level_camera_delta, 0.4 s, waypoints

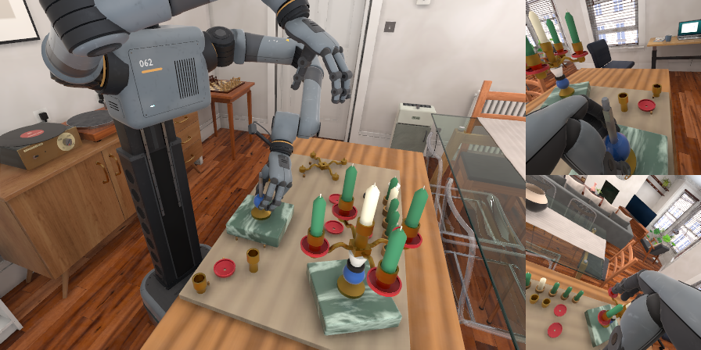R 115 162 603, 0 100 0, 75 0 -67, 96, tips 17 -13 122, 29 106 123, 6 107 125, -18 107 121. L -8 466 619, -44 89 -16, -31 2 95, 39, tips 17 -16 124, 26 -73 125, 6 -72 124, -14 -43 56. Base. Camera 567, -1 53 85, 100 1 0

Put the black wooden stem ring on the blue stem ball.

R500500500 L562484521502480495523t500509500i501487500m500486500r500502509
